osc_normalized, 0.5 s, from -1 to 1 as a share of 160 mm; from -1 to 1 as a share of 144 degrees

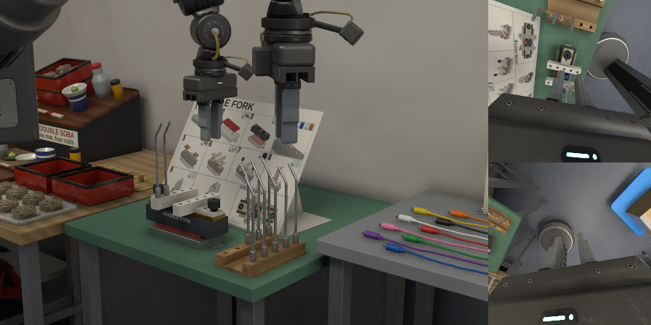R 440 -401 351, 0 0 -100, -17 -99 0, 28. L 485 104 245, -1 0 -100, -87 -49 1, 20. Base. Camera 65 -1295 549, 32 92 -24, 94 -33 0

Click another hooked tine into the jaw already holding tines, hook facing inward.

[0.000, 0.000, 0.000, 0.000, 0.000, 0.000, 0.49, 0.260, -0.325, -0.155, -0.001, -0.001, 0.003, 0.63, 0.000, 0.000, 0.000]
